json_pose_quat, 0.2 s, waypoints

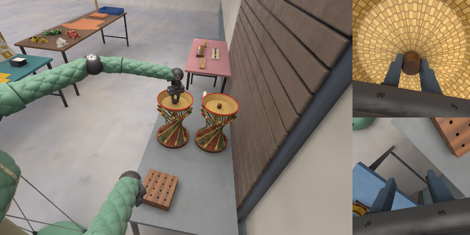R 659 -143 992, 0 0 -100, 86 51 0, 56. L 1023 476 1092, 0 0 -100, 99 14 0, 29. Base. Camera 692 -539 1868, 24 71 -66, 96 -28 5
{"right": {"position": [0.659, -0.143, 0.992], "rotation": [0.002, 0.495, 0.869, -0.001], "gripper": 0.056}, "left": {"position": [1.023, 0.476, 1.092], "rotation": [0.001, -0.654, -0.756, 0.001], "gripper": 0.029}, "base": [0.000, 0.000, 0.000]}

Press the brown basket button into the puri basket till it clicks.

{"right": {"position": [0.658, -0.144, 0.992], "rotation": [0.002, 0.495, 0.869, 0.000]}, "left": {"position": [1.024, 0.475, 1.098], "rotation": [-0.002, -0.654, -0.756, -0.001], "gripper": 0.028}}
